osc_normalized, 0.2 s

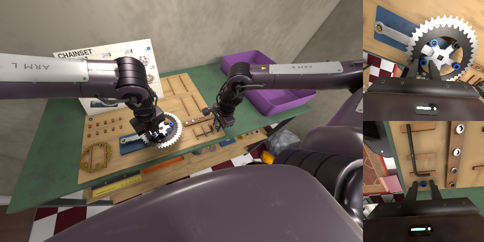R 365 -300 872, -1 0 -100, 100 0 -1, 30. L 391 5 940, -1 1 -100, 34 -94 -1, 26. Base. Camera 123 -26 1387, 53 -19 -83, -33 -94 0

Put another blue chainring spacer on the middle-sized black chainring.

[-0.002, 0.001, -0.003, 0.000, 0.000, 0.000, 1.00, 0.000, 0.000, 0.060, 0.000, 0.000, 0.000, 0.42, 0.000, 0.000, 0.000]
